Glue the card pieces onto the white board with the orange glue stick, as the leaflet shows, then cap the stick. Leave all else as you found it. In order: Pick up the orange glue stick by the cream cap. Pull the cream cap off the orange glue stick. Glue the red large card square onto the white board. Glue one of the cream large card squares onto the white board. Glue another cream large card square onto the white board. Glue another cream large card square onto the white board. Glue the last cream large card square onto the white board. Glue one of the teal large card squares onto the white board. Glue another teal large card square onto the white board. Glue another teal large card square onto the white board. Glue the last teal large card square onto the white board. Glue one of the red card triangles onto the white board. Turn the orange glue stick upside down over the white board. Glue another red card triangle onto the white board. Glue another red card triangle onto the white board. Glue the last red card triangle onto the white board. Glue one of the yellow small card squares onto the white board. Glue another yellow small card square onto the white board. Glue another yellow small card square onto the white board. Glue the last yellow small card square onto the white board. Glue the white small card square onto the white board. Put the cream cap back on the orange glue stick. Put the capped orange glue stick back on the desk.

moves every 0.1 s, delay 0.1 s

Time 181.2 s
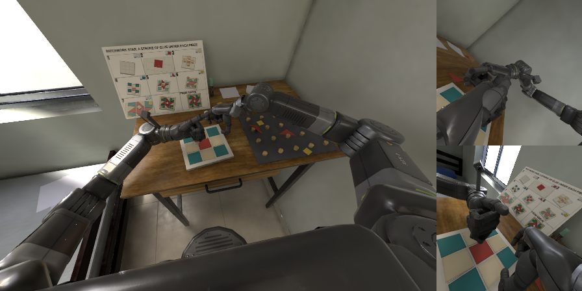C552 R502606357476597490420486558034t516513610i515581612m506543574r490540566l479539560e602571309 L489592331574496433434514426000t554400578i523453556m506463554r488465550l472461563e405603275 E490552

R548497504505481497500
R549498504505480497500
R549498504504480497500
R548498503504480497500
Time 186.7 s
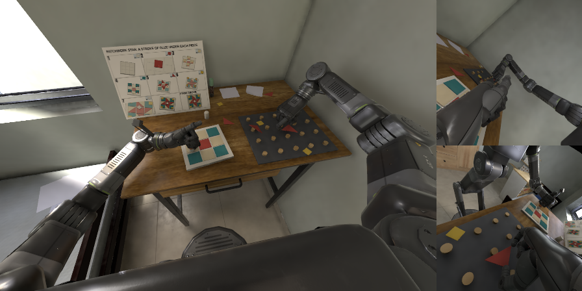C552 R572612364503600496414500449027t516518607i516577608m506544564r490541558l479541552e605566308 L485594324574496433434515426000t554400578i523453556m506463554r488465550l472462562e400605268 E490552

R483487495500512500500 L472485494495495513500
R481491494500516500500 L459491493494494516500
R479494494501518500500 L449496492494494517500
R476495494501519500500 L444499491494495517500
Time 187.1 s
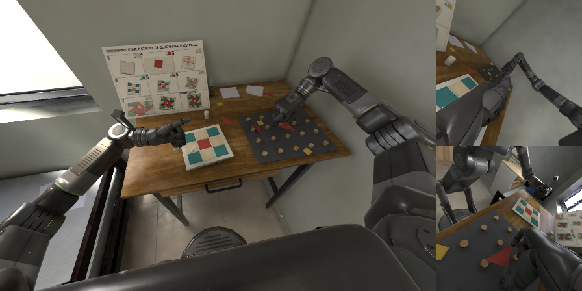C552 R566607363502600496406501466028t516518607i516577608m506545564r490541558l479541552e609566305 L472589322579505439439498421000t554400578i523453556m506463554r488465550l472462562e388596263 E490552

R473495493501519500500 L447499492494496515500
R472496492501519501500 L454499493496497511500e477474481
R469496492501519501500 L469499495498498507500
R468497492501519501500e507497493 L485499497
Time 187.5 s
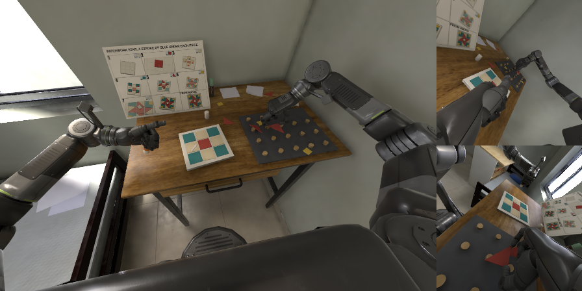C552 R554606360501600497400501495028t516518607i516577608m506545564r490541558l479541552e614566300 L451590319580516443446480418000t554400578i523453556m506463554r488465550l472462562e374583253 E490552

R465497491500519501500
R465498491500519501500 L500499499
R463498490501519501500
R462498490501519500500
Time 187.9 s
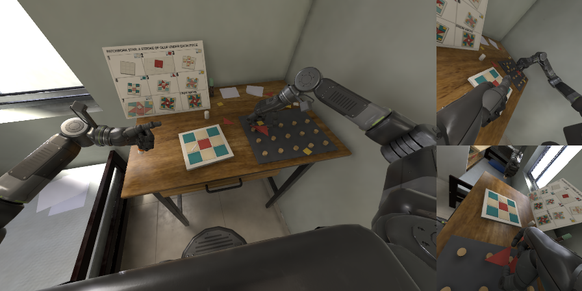C552 R540605357500600497402500521028t516518607i516577608m506545564r490541558l479541552e615566299 L450590319580517443446480418000t554400578i523453556m506463554r488465550l472462562e374583253 E490552

R461498490500519500500
R460499490500519501500
R461500490501519501500
R461500490501520501500
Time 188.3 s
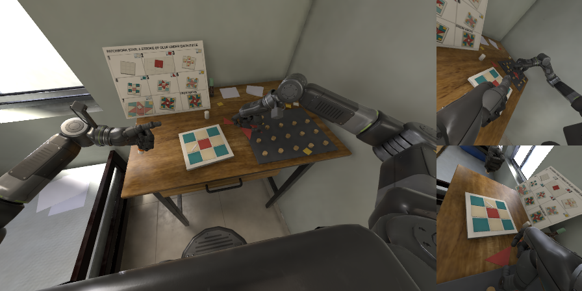C552 R524606353499600498411500546028t516518607i516577608m506545564r490541558l479541552e611567303 L450590319580517443446480418000t554400578i523453556m506463554r488465550l472462562e374583253 E490552

R462500490500520501500
R462501490500519501500e476505519
R464502491500519500500
R465502491500519500500
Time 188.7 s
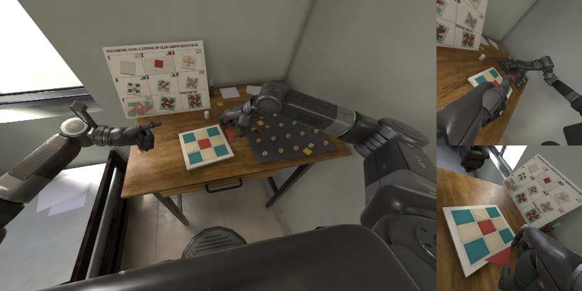C552 R509606350498600498426500568028t516518607i516577608m506545564r490541558l479541552e602570310 L451590319580517443446480418000t554400578i523453556m506463554r488465550l472462562e374583253 E490552

R466503491500520501500
R468504492500520501500
R471505492500519501500
R474504493500519500500
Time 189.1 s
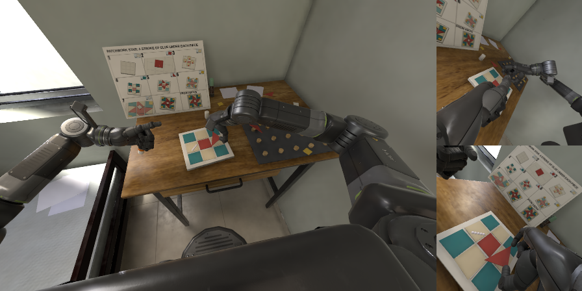C552 R495608347496600498447499585028t516518607i516577608m506545564r490541558l479541552e588574317 L451590319580517443446480418000t554400578i523453556m506463554r488465550l472462562e374583253 E490552

R477504494500519500500
R480505494500519501500
R482509495500517501500e470507507
R484512495500513500500
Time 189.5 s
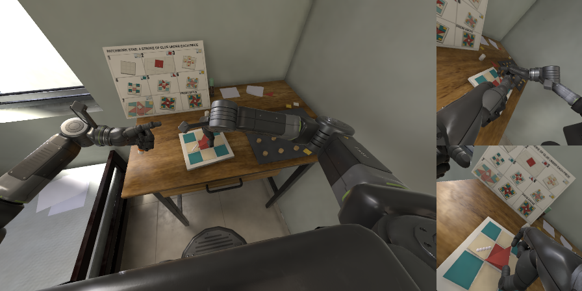C552 R487611345495600499471499596028t516518607i516577608m506545564r490541558l479541552e575578320 L451590319580517443446480418000t554400578i523453556m506463554r488465550l472462562e375583253 E490552

R489511496500509500500
hold
R500501499
hold
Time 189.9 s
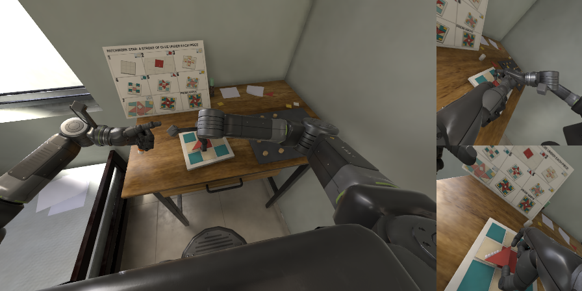C552 R484614344495600500479499598028t516518607i516577608m506545564r490541558l479541552e570580321 L451590319580517443446480418000t554400578i523453556m506463554r488465550l472462562e375583253 E490552

hold
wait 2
R502499499 L502499499
R503499499 L503499499
hold
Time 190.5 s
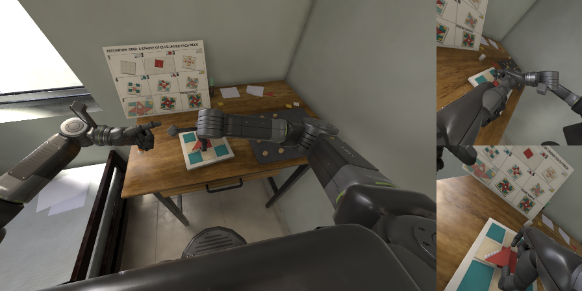C552 R483614344495600500479499598028t516518607i516577608m506545564r490541558l479541552e570580321 L451590319580517443446480418000t554400578i523453556m506463554r488465550l472462562e375583253 E490552

hold
hold
R495502498499502501500
R490505497498504502500
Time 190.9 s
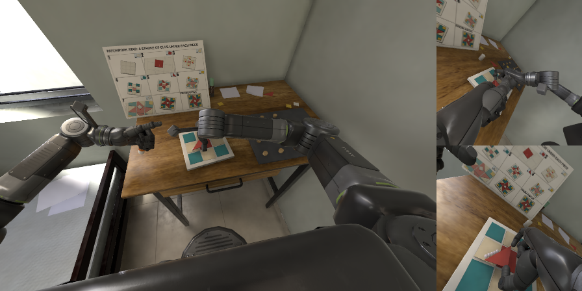C552 R484614344495600499479499598028t516518607i516577608m506545564r490541558l479541552e570580321 L451590319580517443446480418000t554400578i523453556m506463554r488465550l472462562e375583253 E490552

R488507496
R491507496499502501500
R496507497
R500506499
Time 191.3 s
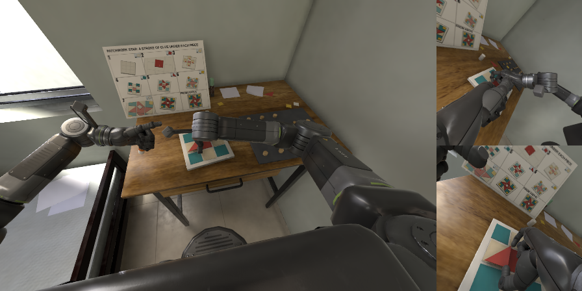C552 R479617343493600497483501598028t516518607i516577608m506545564r490541558l479541552e566582321 L451590319580517443446480418000t554400578i523453556m506463554r488465550l472462562e375583253 E490552

R502503499
Rt500503499i501496499r500501500
R501498499t500501500i500499500
R501497499t500499500i500501500r500499500
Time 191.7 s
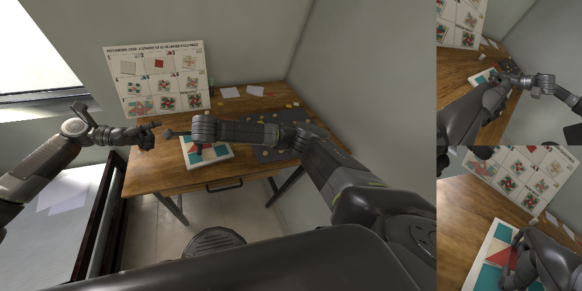C552 R479619343493600497483501598028t517518607i516577608m506545564r490542558l479541552e566583320 L451590319580517443446480418000t554400578i523453556m506463554r488465550l472462562e375583253 E490552

R501496499t500498500r500499500
R500496498t500501500i500499500m500499510r500498508l500498507
R495497494t500504499i501496499m500499509r500499507l500498506
R490498489t500503500i500498500m500499509r500500507l500499506
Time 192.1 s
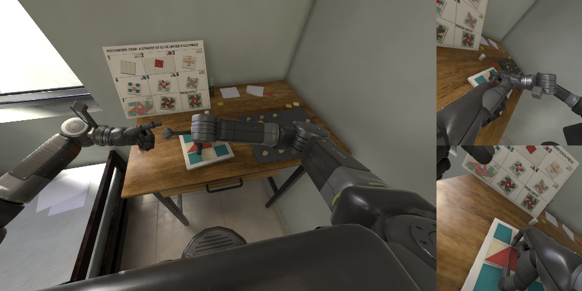C552 R478618342493600497483501598026t516518607i516576608m506543571r491540563l479539557e565583321 L451590319580517443446480418000t554400578i523453556m506463554r488465550l472462562e375583253 E490552

R491499490t501507500i501494500m500500503
R497500495t501510500i501490501
R501502499i501488500
R502505500i501488500
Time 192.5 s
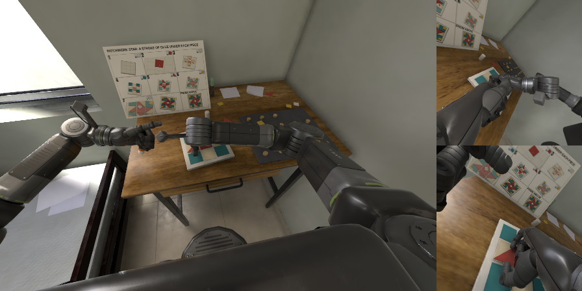C552 R476618340493600497483501598012t517528607i518566608m506543574r491540566l479539559e562584321 L451590319580517443446480418000t554400578i523453556m506463554r488465550l472462562e375583253 E490552

Rt500505500i500495500
Rt500504500i501495500
R501502499t500506500i500497500 L501499500
Rt500497500
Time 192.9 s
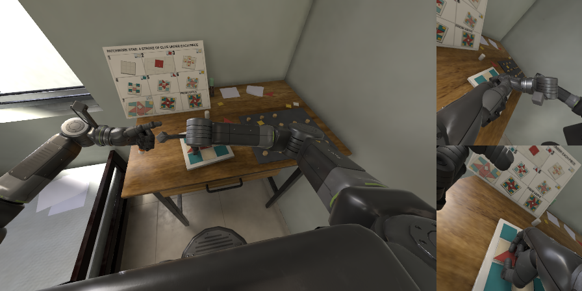C552 R476619340493600498483501598003t517533606i518559608m506543574r491540566l479539559e562584321 L451590319580517443446480418000t554400578i523453556m506463554r488465550l472462562e375583253 E490552

Rt500499499i500495498m500500497r500500498l500500498
R502497499t500499499r500500497
R502489498m500500497l501500497
R506479501500499500500t500499501i500500501l501500499 L512498499500500499500
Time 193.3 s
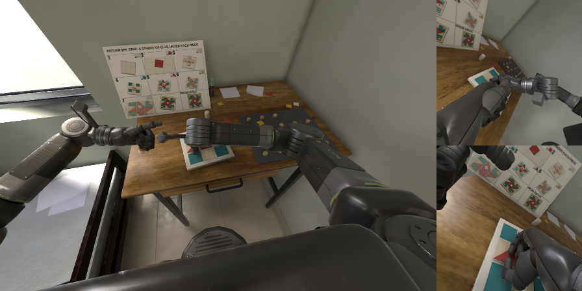C552 R476618340493600497483501598001t517533605i519555606m506543571r491540564l478539558e562584320 L451590319580517443446480418000t554400578i523453556m506463554r488465550l472462562e375583253 E490552

R514475504501498500500t499491504i498511504m500500501r499500501l501500501e512484505 L530499500501500498500
R527477509501497500500t498483505i497522505m500500502r499500502l500500502 L546499502502500495500
R540481514501496500500t498482504i497524504 L553498503503500493500
R549486517501495500500m500501503r500500502l500500502 L554498502504500492500
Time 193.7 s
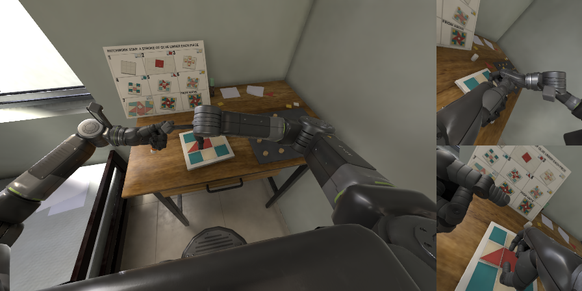C552 R483609343493600498480500598020t516521609i517570611m506543572r490540565l479539558e568579322 L464590320581514443445484418000t554400578i523453556m506463554r488465550l472462562e378586256 E490552

R552489518501495501500 L554498502504499491500
R552492518501495501500e554489482 L553497502504499491500e525520517
R552495518501496500500e551488479 L553498502504499491500e528520517
R552496519501496500500e548488476 L552499502505499490500e533522517
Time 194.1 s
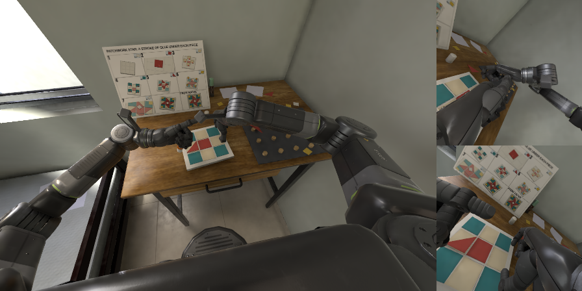C552 R503606350492600499473499596034t515513610i516581611m506544575r490540566l479539560e587575317 L484589322582507443444495418000t554400578i523453556m506463554r488465550l472462562e387595263 E490552

R551498518501496500500e544489473 L551501502505499489500e538526514
R551499518501496500500 L546504502505499489500e539526509
R552500518501496500500 L538509501504499489500
R551501518501496500500 L524510500503499492500
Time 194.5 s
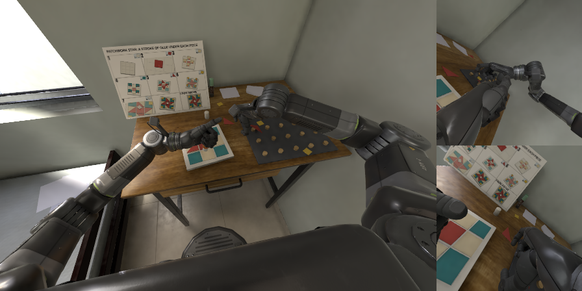C552 R526606359493600500467497594034t515513610i516581611m506544575r490540566l479539560e609569303 L506591323583497444445511417000t554400578i523453556m506463554r488465550l472462562e405608269 E490552

R550504518502495500500 L510505499
R544507516502495500500 L501500499501500499500
R536511513502496500500
R524510509501497500500
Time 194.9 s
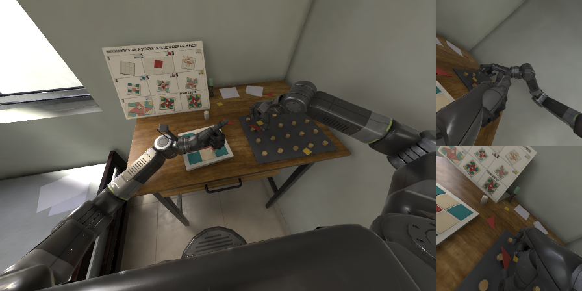C552 R544609366492600502461495592034t515513610i516581611m506544575r490540566l479539560e618567294 L508592323583495444445514418000t554400578i523453556m506463554r488465550l472462562e408610269 E490552

R511506504
hold
hold
hold
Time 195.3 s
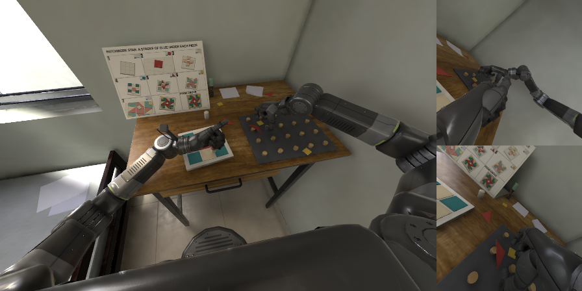C552 R547611368492600502459495591034t515513610i516581611m506544575r490540566l479539560e620566292 L508592323583495444445514417000t554400578i523453556m506463554r488465550l472462562e408610269 E490552

hold
hold
R498498498 L498499498
hold
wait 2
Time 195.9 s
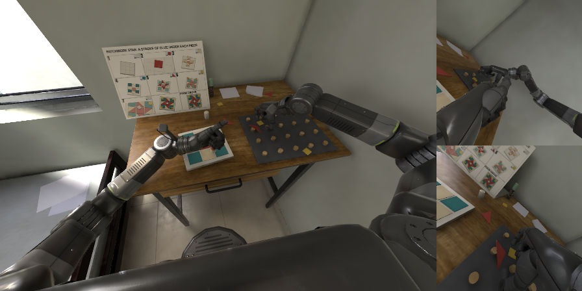C552 R547610367492600502460495591034t515513610i516581611m506544575r490540566l479539560e619566292 L508592323583495444445514417000t554400578i523453556m506463554r488465550l472462562e408610269 E490552

R498510499
R497521500500499501500
R497524500
R498517500
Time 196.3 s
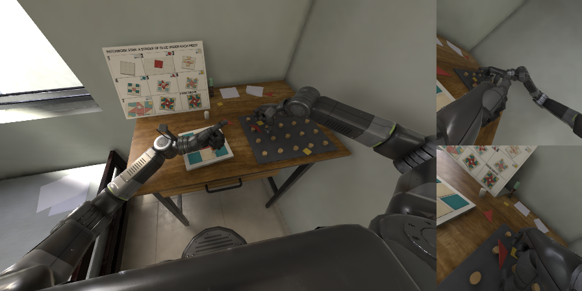C552 R546616368492600502459495591034t515513610i516581611m506544575r490540566l479539560e619569292 L508592323583495444445514417000t554400578i523453556m506463554r488465550l472462562e408610269 E490552

R498510499
R498505499
R499502499 L498504498
Rt500503497i500497496 L497508499501500500500
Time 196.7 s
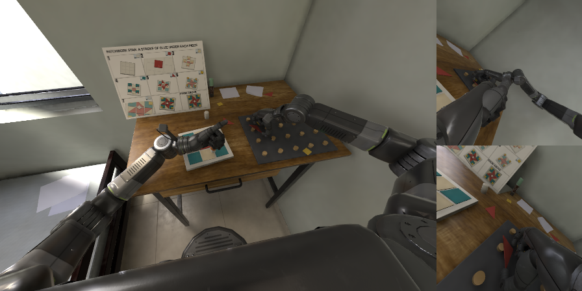C552 R546620368491600502459495591035t515513610i516581611m506544575r490540566l479539560e619570292 L508592323583495444445514418000t554400578i523453556m506463554r488465550l472462562e408610269 E490552

R499503499t501505497i501495496 L498508500
R499503499 L498505500
Rt501505499i501496499 L496502501
R499500499t501505500i501495500 L492500502
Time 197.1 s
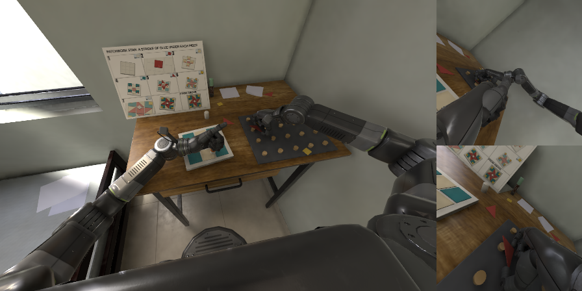C552 R546621368491600502459495591028t516517607i516576608m506544575r490540566l479539560e618570292 L508595323583495444445515418000t554400578i523453556m506463554r488465550l472462562e409611268 E490552

Rt501505500i500495500 L490500504
Ri500495500 L489500504
R499496500i500495500 L489500504
R499491500t500502500i500495500 L489500504
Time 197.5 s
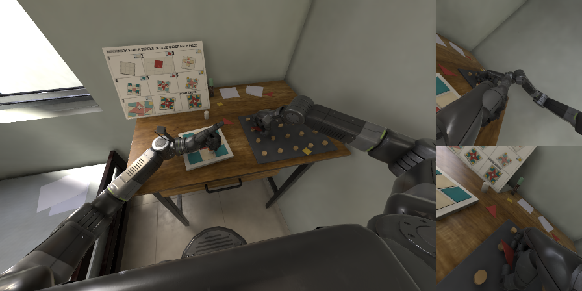C552 R546621368491600502459495591021t517521607i517570607m506544575r490540566l479539560e618570292 L504595325583495444445515418000t554400578i523453556m506463554r488465550l472462562e408611268 E490552

R499485499t500502500i500495500 L489500504
R499482499t500504500i500495500 L490500503
R499486499i501495500 L493500502
Rt501504500i501495500
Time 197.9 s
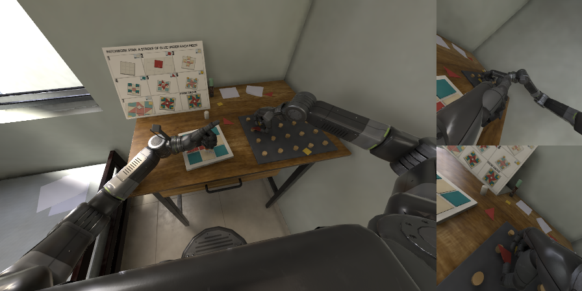C552 R546616368491600502459495591016t517524607i517565608m506544575r490540566l479539560e619569292 L501595326583495444445515418000t554400578i523453556m506463554r488465550l472462562e407610268 E490552

Rt501504500i501495500
Rt500504500i500495500
Rt500504500i500495500
Rt500504500i500495500
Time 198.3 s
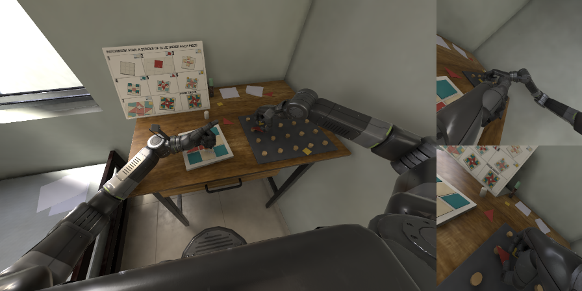C552 R546615368491600502459495591007t517529607i518558608m506544575r490540566l479539560e619568293 L500595326583495444445515418000t554400578i523453556m506463554r488465550l472462562e407610268 E490552

Rt500504500i500495500
Rt500504500i500495500
Rt500504500i500496500
Rt500504500
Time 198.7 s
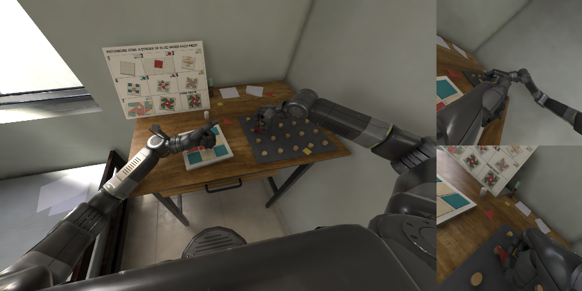C552 R546615368491600502459495591000t517534607i519554608m506544575r490540566l479539560e619568293 L500595326583495444445515418000t554400578i523453556m506463554r488465550l472462562e407610268 E490552

Rt500504499
Rt500504499
Rt500505500
hold
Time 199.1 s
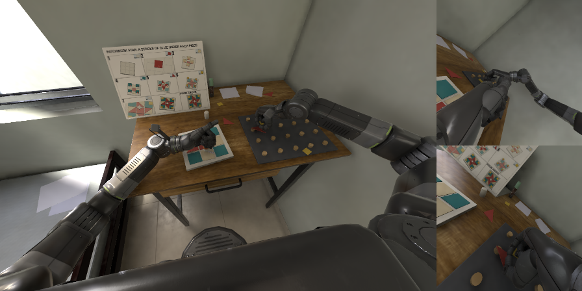C552 R546615368491600502459495591000t517538606i519552608m506544575r490540566l479539560e619569293 L500595326583495444445515418000t554400578i523453556m506463554r488465550l472462562e407610268 E490552

R499497499t500496500i499508500 L498497500
R499495499t500490500i498513499 L497491499
R500490499t499484500i498517499 L490486498499500502500
R501486498t499482501i498518499 L479483496497500507500e472480501
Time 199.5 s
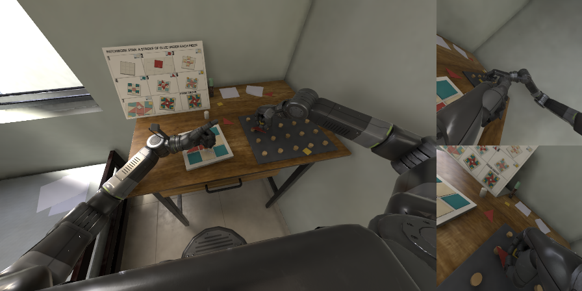C552 R546614368491600502459495591004t517534607i518561608m506544575r490540566l479539560e619568292 L500593326583495444445514418000t554400578i523453556m506463554r488465550l472462562e405609268 E490552

R501487498t498483503i497517504e503492499 L465485494495500511500e460472497
R500492498t498487503i498512504 L452490492494500513500e455468490
Rt499493502 L444496490494500513500
L441498491495500513500
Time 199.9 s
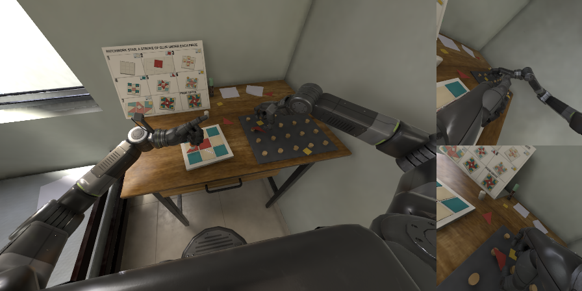C552 R546610368491600502459495591033t515514610i515580611m506544575r490540566l479539560e620566292 L485589324583504444444500417000t554400578i523453556m506463554r488465550l472462562e388597264 E490552

L441500491495501512500
L442500491495501512500
L446500491495501511500
L453499492497501508500e482479485
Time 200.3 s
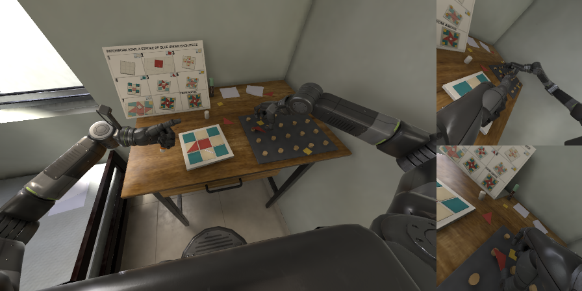C552 R546610368491600502459495591034t515513610i515581612m506544575r490540566l479539560e620566292 L462589321582514444446484417000t554400578i523453556m506463554r488465550l472462562e377587255 E490552

L467499494e489486490
L484499497
hold
hold
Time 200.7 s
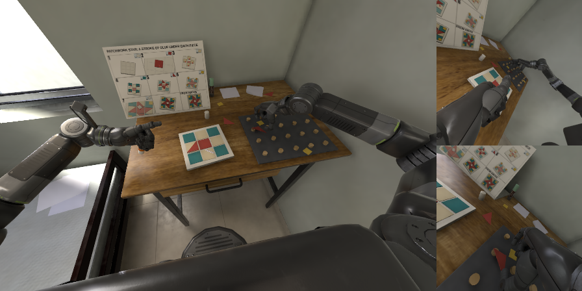C552 R546610368491600502459495591035t515513610i515581612m506544575r490540566l479539560e620566292 L450590319581517443446480418000t554400578i523453556m506463554r488465550l472462562e374583253 E490552

hold
L500499499500500501500
hold
hold
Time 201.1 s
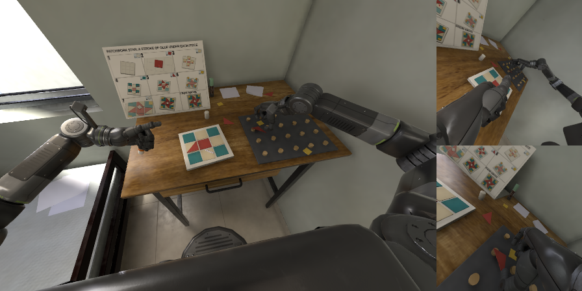C552 R546610368491600502459495591035t515513610i515581612m506544575r490540566l479539560e620566292 L450590319580517443446480418000t554400578i523453556m506463554r488465550l472462562e374583253 E490552

R501499499
hold
hold
hold
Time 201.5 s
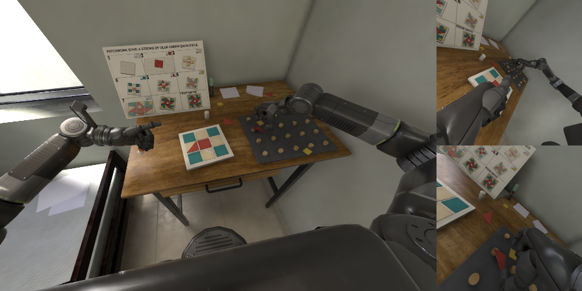C552 R547610368491600502459495591035t515513610i515581612m506544575r490540566l479539560e620566292 L450590319580517443446479418000t554400578i523453556m506463554r488465550l472462562e374583253 E490552

hold
Rt514507504i500507502m500500505r500500501
Rt540525501i502528504m498508529r500500517l500499506
Rt553547489i504550494m497551550r497527548l497507528
Rt542563473i507551485m498595532r492578547l488540544
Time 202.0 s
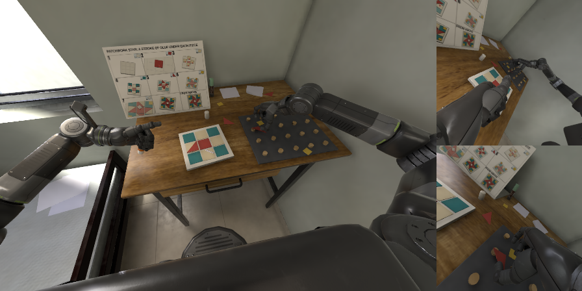C552 R547610368491600502459495591032t552533613i516609616m504552605r490541586l480539569e620566292 L450590319580517443446479418000t554400578i523453556m506463554r488465550l472462562e374583253 E490552

Rt510566464i508531485m500596501r493598517l480577524
Rt487550470i508513490r496576488l481572501
Rt484527483i506505495l491544484
Rt490507498i504499501m501500500r500509492l500511492
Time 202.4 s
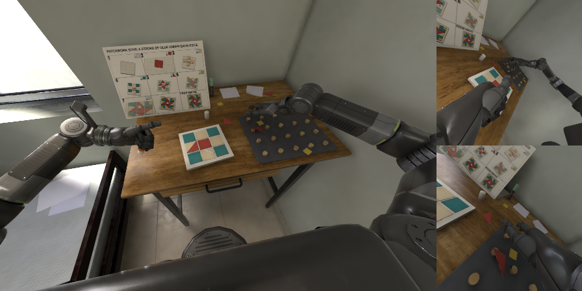C552 R547610368491600502459495591030t564598576i525641600m504646609r483636606l459612595e620566292 L450590319580517443446479418000t554400578i523453556m506463554r488465550l472462562e374583253 E490552

Rt494494510i502489510m500451520r501478513l502497502
Rt489485516i502475519m501403500r505424512l509458514
Rt481480516i501473519m501402459r507400475l516424493
Rt478483510i501480512m500440442r506425442l517429462
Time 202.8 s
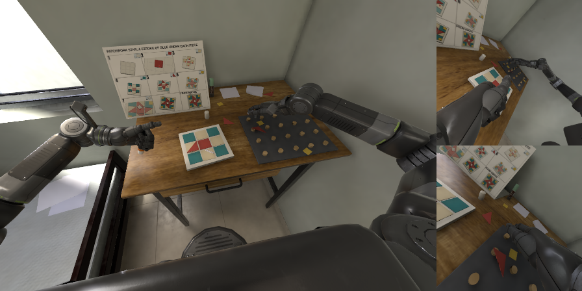C552 R547610368491600502459495591000t548589590i529621616m505555610r487567615l463575604e620566292 L450590319580517443446479418000t554400578i523453556m506463554r488465550l472462562e374583253 E490552

Rt484491505i500489505l516463451
Rt492496501l507494469
Rt499497501m500500493l500499492
R501499497501501500500m500501495r500500498l500500498
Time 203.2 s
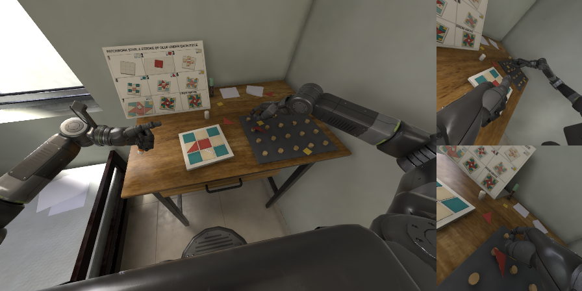C552 R547610368491600502459495591000t533580594i529610621m505539568r490537560l478537557e620566292 L450590319580517443446479418000t554400578i523453556m506463554r488465550l472462562e374583253 E490552

R505502488504504499500m500501496r500501499l500500498
R508506479507508498500t500499500l500501498
R509509476509510498500t499500500
R506511479510509499500
